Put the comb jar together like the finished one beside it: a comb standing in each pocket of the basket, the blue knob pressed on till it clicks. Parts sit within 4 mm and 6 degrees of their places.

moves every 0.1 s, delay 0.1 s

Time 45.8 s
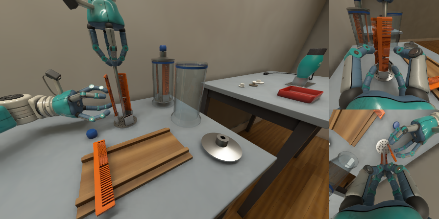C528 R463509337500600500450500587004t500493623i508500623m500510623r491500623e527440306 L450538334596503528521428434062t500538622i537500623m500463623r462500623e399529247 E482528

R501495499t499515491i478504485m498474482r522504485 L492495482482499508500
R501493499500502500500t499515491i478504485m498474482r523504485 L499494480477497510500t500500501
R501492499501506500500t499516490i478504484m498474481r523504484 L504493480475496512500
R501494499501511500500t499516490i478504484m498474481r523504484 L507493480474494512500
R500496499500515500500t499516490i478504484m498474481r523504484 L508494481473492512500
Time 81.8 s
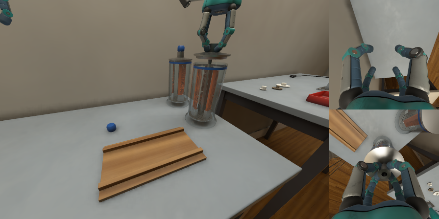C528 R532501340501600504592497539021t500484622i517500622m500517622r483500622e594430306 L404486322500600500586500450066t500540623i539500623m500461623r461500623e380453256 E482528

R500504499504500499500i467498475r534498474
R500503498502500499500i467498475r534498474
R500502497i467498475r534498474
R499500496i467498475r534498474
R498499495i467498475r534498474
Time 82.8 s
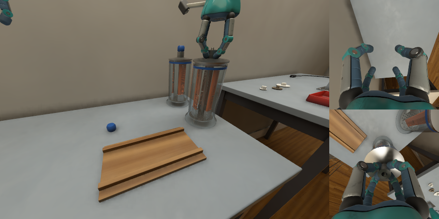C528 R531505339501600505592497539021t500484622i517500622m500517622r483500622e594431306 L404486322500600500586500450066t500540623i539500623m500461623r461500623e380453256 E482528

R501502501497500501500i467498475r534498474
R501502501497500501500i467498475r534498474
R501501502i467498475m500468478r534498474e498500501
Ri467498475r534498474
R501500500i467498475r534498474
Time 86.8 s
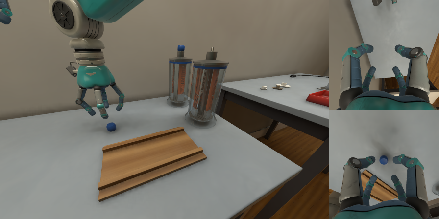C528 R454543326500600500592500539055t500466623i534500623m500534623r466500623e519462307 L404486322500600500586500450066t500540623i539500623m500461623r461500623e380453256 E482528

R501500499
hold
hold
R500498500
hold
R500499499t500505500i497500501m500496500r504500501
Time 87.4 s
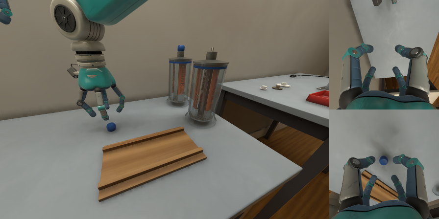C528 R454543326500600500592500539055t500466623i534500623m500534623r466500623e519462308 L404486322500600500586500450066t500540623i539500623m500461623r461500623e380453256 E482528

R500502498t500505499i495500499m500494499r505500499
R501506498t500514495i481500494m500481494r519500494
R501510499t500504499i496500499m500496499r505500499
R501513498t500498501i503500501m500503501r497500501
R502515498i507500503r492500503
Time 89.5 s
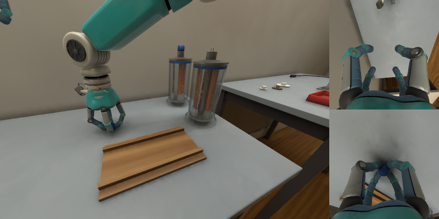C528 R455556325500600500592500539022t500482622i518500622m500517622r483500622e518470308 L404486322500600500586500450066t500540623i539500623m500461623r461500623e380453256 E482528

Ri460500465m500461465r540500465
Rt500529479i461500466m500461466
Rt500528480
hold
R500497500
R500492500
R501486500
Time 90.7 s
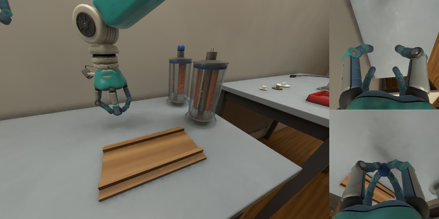C528 R464541334500600501592500539020t500483621i517500621m500517622r483500622e528458313 L404486322500600500586500450066t500540623i539500623m500461623r461500623e380453256 E482528

R536465532e532479511
R537464530
R540464526
R542462520
R545462514
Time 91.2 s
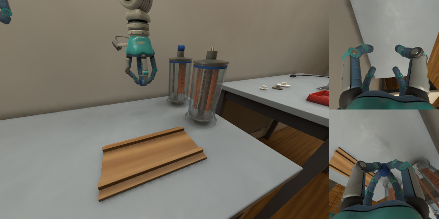C528 R485522349500600500592500539020t500483621i517500621m500517622r483500622e547446317 L404486322500600500586500450066t500540623i539500623m500461623r461500623e381453256 E482528

R546462507e542473498
R547463500e544472494
R547463492e546473490
R547465486
R545467483
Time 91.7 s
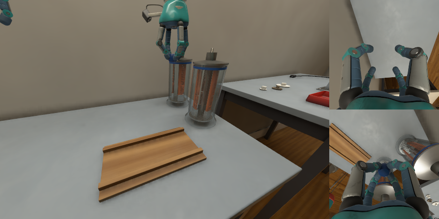C528 R508504349500600501592500539020t500483621i517500621m500517622r483500622e567435315 L404486322500600500586500450066t500540623i539500623m500461623r461500623e380453256 E482528

R543469483
R537473484
R531479487
R524486489
R519492492
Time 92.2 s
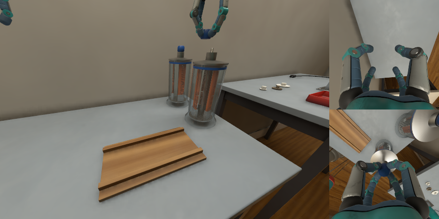C528 R528491342500600501592500539020t500483621i517500621m500517622r483500622e590428306 L404486322500600500586500450066t500540623i539500623m500461623r461500623e380453256 E482528

R511499495
R504504498
R500504499e498499500
R500502500
R500500499
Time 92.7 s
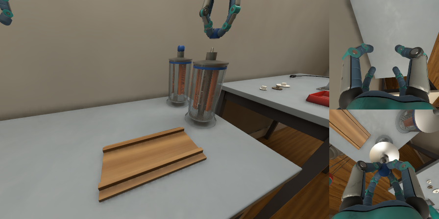C528 R532492340500600500592500539020t500483621i517500621m500517622r483500622e594427304 L404486322500600500586500450066t500540623i539500623m500461623r461500623e380453256 E482528

hold
hold
R500499499
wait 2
R501502499
R501505499499500500500
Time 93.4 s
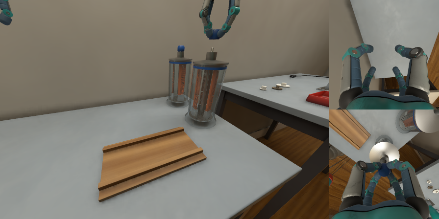C528 R532492340500600500592500539020t500483621i517500621m500517622r483500622e594427304 L404486322500600500586500450066t500540623i539500623m500461623r461500623e380453256 E482528

R501506500
R500506500
R500505499
R500504499
R501503499
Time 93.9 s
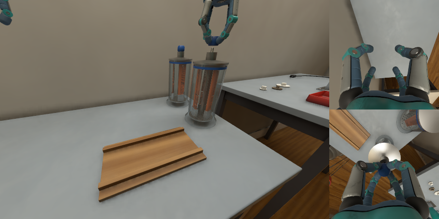C528 R532496340500600499592500539020t500483621i517500621m500517622r483500622e594429305 L404486322500600500586500450066t500540623i539500623m500461623r461500623e380453256 E482528

R501502499
R500502499
R500502499
R500502499
R500501499
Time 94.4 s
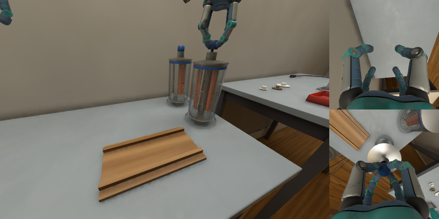C528 R532498340500600499592500539020t500483621i517500621m500517622r483500622e594430305 L404486322500600500586500450066t500540623i539500623m500461623r461500623e380453256 E482528

hold
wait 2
R501500499
R501502499
R500504499
R500505499
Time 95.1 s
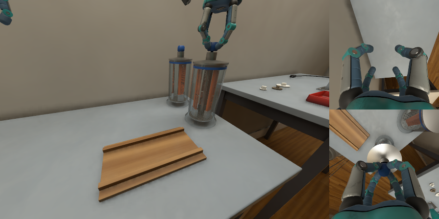C528 R532499340500600499592500539020t500483621i517500621m500517621r483500622e594430306 L404486322500600500586500450066t500540623i539500623m500461623r461500623e380453256 E482528

R501507499
R501510499
R501512499
R501514499
R501515500
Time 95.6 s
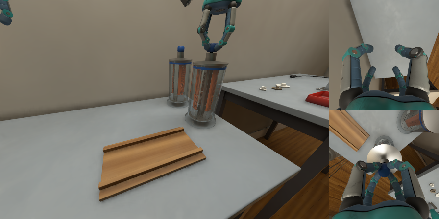C528 R532500340499600501592500539020t500483621i517500621m500517621r483500621e594430306 L404486322500600500586500450066t500540623i539500623m500461623r461500623e380453257 E482528

R501515500
hold
hold
R501510499
R501506499
R501503499
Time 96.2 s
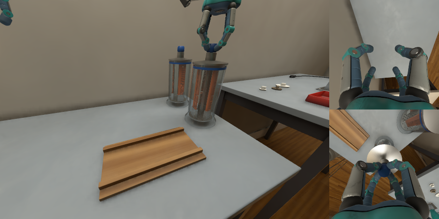C528 R532500340500600500592500539020t500483621i517500621m500517621r483500621e594430306 L404486322500600500586500450066t500540623i539500623m500461623r461500623e380453257 E482528

R501499499
R501497499
R501495499
R501493499
R500493499
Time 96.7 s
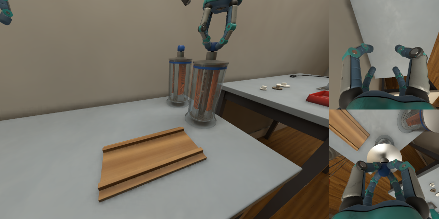C528 R532499340500600499592500539020t500483621i517500621m500517621r483500622e595430305 L404486322500600500586500450066t500540623i539500623m500461623r461500623e380453256 E482528

R500495499
hold
hold
hold
hold
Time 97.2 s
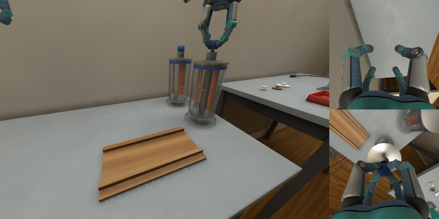C528 R532498340500600499592500539020t500483621i517500621m500517621r483500622e595430305 L404486322500600500586500450066t500540623i539500623m500461623r461500623e380453256 E482528

hold
R500500499e498497499
R500502499
R500502499
R500502499
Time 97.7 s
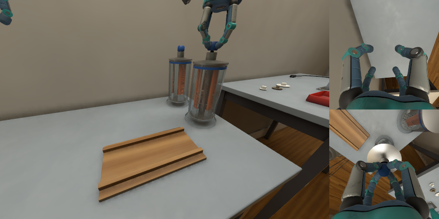C528 R532499340500600499592500539020t500483621i517500621m500517621r483500622e594429305 L404486322500600500586500450066t500540623i539500623m500461623r461500623e380453256 E482528

R500502499
hold
hold
R501501499
hold
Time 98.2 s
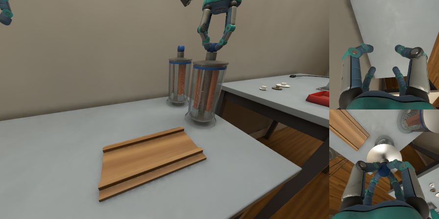C528 R532500340500600500592500539020t500483621i517500621m500517621r483500622e594430306 L404486322500600500586500450066t500540623i539500623m500461623r461500623e380453256 E482528

hold
hold
hold
hold
hold
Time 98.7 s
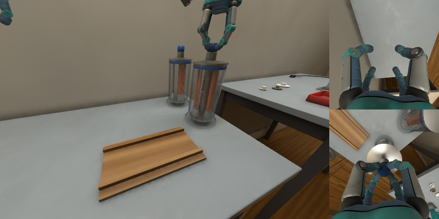C528 R532500340500600500592500539020t500483621i517500621m500517621r483500622e594430306 L404486322500600500586500450066t500540623i539500623m500461623r461500623e380453256 E482528

hold
R500500499t500519489i473500483m500473483r528500482
Rt500503499i494500498m500494498r506500498
R500499499t500499500i501500500m500501500r499500500
R500498499t500498500i502500500m500502500r498500500
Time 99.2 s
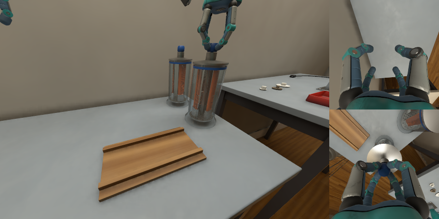C528 R532499340500600499592500539024t500481622i519500622m500518622r482500623e594430305 L404486322500600500586500450066t500540623i539500623m500461623r461500623e380453256 E482528

R501494499t500497499i502500499m500502499r498500499
R501489499t500494500i506500500m500506500r493500500
R500483499t500486501i514500501m500513501r486500501
R500479498t500489501m500513501
R503480492t500493501m500509501
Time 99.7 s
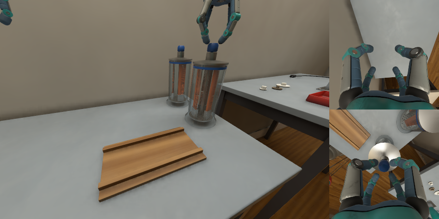C528 R532494340500600499592500539043t500471622i528500622m500527623r472500623e594428305 L404486322500600500586500450066t500540623i539500623m500461623r461500623e380453256 E482528

R506481484t500497501
R509481474
R510480468m500501500r499500500
R510481469e516492483
R509484473
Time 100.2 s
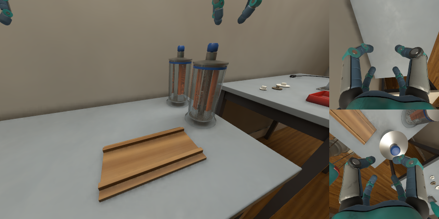C528 R536484329500600500592500539055t500466623i534500623m500534623r466500623e601425299 L404486322500600500586500450066t500540623i539500623m500461623r461500623e380453256 E482528

R506489480
R504493487
R502495493
hold
hold
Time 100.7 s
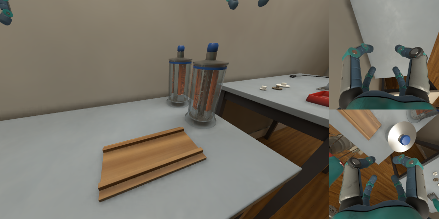C528 R538480321500600499592500539055t500466623i534500623m500534623r466500623e605423294 L404486322500600500586500450066t500540623i539500623m500461623r461500623e380453256 E482528

hold
hold
hold
hold
hold
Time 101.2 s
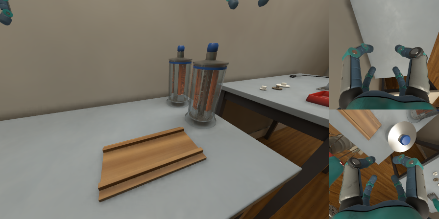C528 R538480321500600499592500539055t500466623i534500623m500534623r466500623e605423294 L404486322500600500586500450066t500540623i539500623m500461623r461500623e380453256 E482528

hold
hold
hold
hold
hold
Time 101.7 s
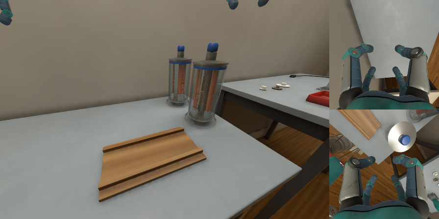C528 R538480321500600499592500539055t500466623i534500623m500534623r466500623e605423294 L404486322500600500586500450066t500540623i539500623m500461623r461500623e380453256 E482528

done
